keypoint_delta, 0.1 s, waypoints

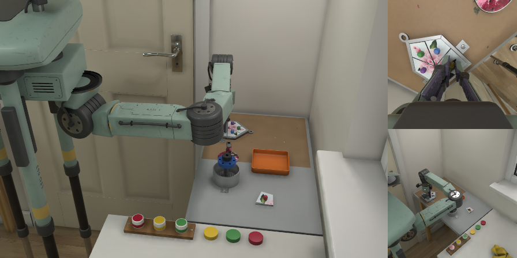R 92 853 1345, 0 100 0, -83 0 -56, 10. Base. Camera 883, 0 54 84, 100 0 0

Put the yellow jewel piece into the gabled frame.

R500499500508500505492500495 B500500500
